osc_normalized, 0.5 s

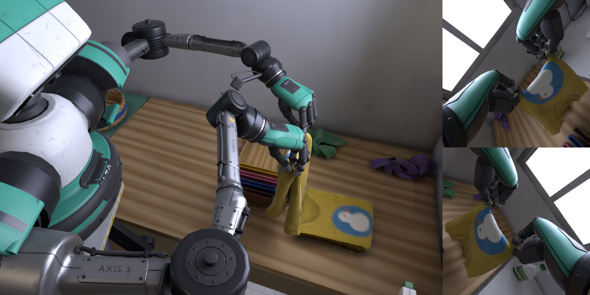R 469 126 1143, 24 -7 -97, 95 22 22, 0, tips 10 37 124, 22 50 126, 8 55 129, -13 47 122, -28 49 110. L 505 249 1143, 24 -8 -97, -70 67 -23, 0, tips 15 -50 120, 24 -59 127, 4 -41 122, -13 -47 121, -27 -49 109. Base. Camera 344 -443 1680, -4 76 -65, 100 3 -3

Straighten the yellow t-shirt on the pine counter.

[0.000, 0.000, 0.000, 0.000, 0.000, 0.000, 1.00, 0.000, 0.000, 0.000, 0.000, 0.000, 0.000, 0.000, 0.000, 0.000, 0.000, 0.000, 0.000, 0.000, 0.000, 0.000, 0.000, 0.000, 0.000, 0.000, 0.000, 0.000, 1.00, 0.000, 0.000, 0.000, 0.000, 0.000, 0.000, 0.000, 0.000, 0.000, 0.000, 0.000, 0.000, 0.000, 0.000, 0.000, 0.022, -0.006, -0.042]
